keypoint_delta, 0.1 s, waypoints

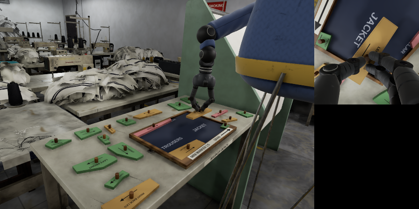R 240 334 942, -1 100 0, -98 -1 20, 2, tips 0 -13 177, 15 13 179, -15 9 177. Base. Camera 427, 2 33 94, 100 -5 0

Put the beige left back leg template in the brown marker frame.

R484500473498500501507500498t500504499i500494498m500500500 B500501500
